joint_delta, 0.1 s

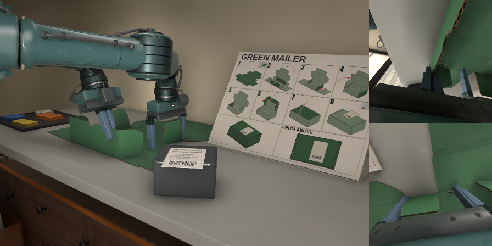R joints 83 22 -94 63 87 -80 -47, 582 -137 877, 3 2 -100, -100 1 -3, 110. L joints 82 14 -90 96 87 -63 -10, 410 -103 922, -1 -44 -90, 100 -2 0, 3. Torso joints 389. Base. Camera -121 -818 1159, 73 64 -23, 66 -75 0

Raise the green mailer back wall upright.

R505493503485508484491499 L496505498501496504505497 B500500500
